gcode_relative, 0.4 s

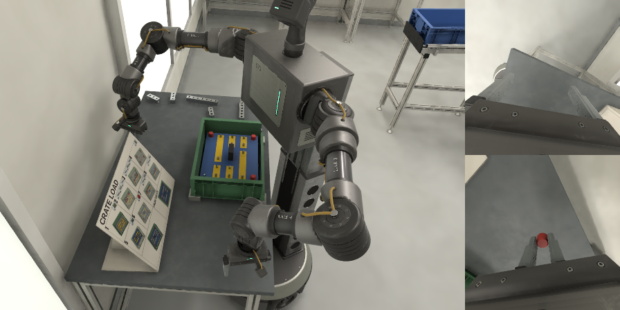R 535 -389 66, 0 0 -100, 66 -75 0, 22. L 391 390 112, 0 0 -100, 96 -30 0, 110. Base. Camera 701 826 1096, -35 -64 -68, -90 44 5

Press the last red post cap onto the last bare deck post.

T1 G91 G1 X-67.5 Y47.3 Z27.5 A-0.2 B0.1 C-14.0 S0.6
